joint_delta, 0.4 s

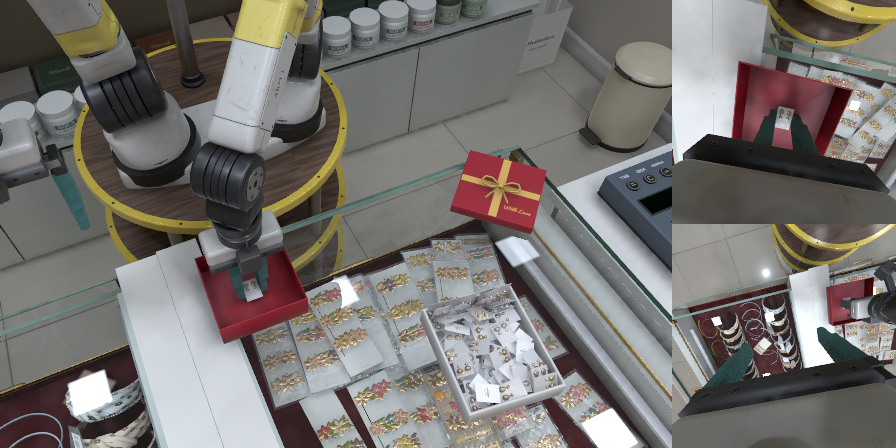R joints 2 2 -13 89 -9 87 -14, 470 -319 290, 0 0 -100, 0 100 0, 110. L joints -23 26 13 112 -18 48 46, 476 -79 23, 0 0 -100, 2 100 0, 26. Camera 1000 -177 861, -55 26 -79, 42 91 0

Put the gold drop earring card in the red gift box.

L499507497504497490502508
